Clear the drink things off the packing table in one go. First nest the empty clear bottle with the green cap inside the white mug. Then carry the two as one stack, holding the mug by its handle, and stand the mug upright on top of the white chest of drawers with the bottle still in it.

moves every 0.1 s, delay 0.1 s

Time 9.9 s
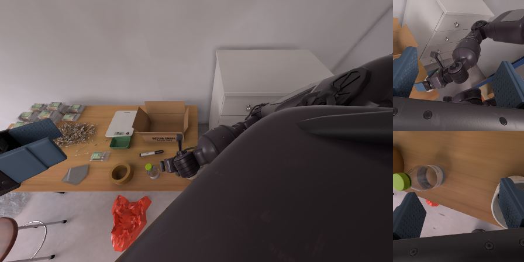C556 R473643303457583535587527541094e568595329 L442547279569521569571464440094e403598186

R478495497515472506500
R477494497515473506476
R476494497515473506500
R476494496515472506500
R475494496515472505500
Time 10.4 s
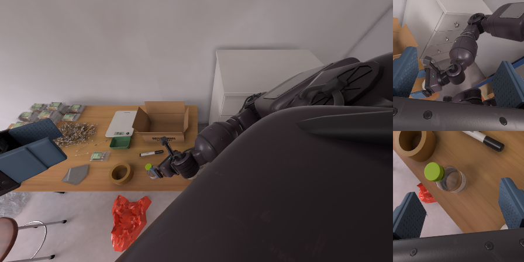C556 R461640302433568529554518583094e562590337 L442547279569521569571464440094e403598186

R475495496515473505500
R474494496514476505500
R481496496510482504500
R490497498504491502500
R498500499501497501500
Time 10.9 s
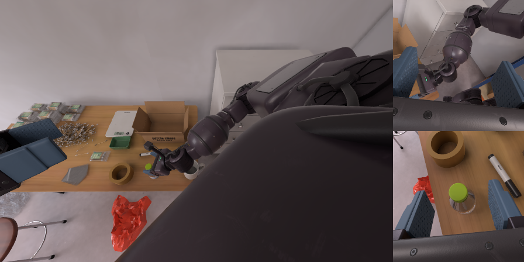C556 R450638299419557513516500599070e553583343 L442547279569521569571464440094e403598186

hold
hold
R492508501499500500478
R484517502
R479523502
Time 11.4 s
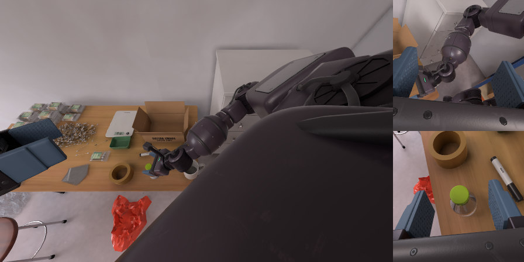C556 R448640300419557512515500599070e552584344 L442547279569521569571464440094e403598186

R479523502
R482518502
R485513502
R492507502
hold
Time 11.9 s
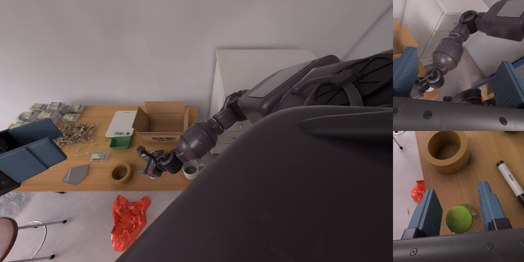C556 R439649301419557512515500599048e545589339 L442547279569521569571464440094e403598186

hold
R500500500501500500478
hold
hold
hold
hold
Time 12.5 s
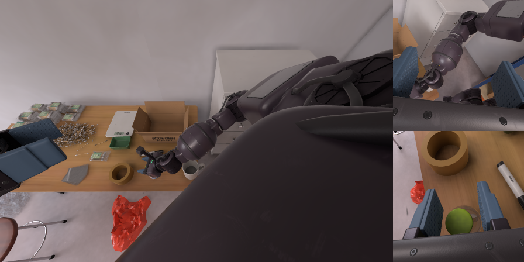C556 R439649301419557512515500599039e544589339 L442547279569521569571464440094e403598186

hold
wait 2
R500489500
R500478500
R500464500500499500500
R502458499499498499500
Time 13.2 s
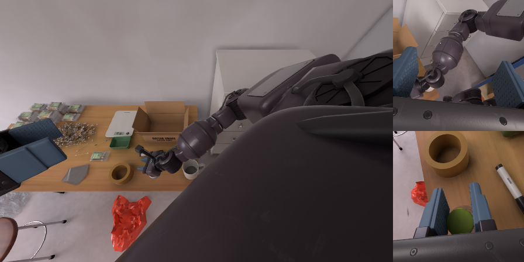C556 R439645301419557512515500599029e544587340 L442547279569521569571464440094e403598186

R506455499500496500500
R512460499500495500500
R522467500500495500500
R531472501500495500500
R541480501500494500500
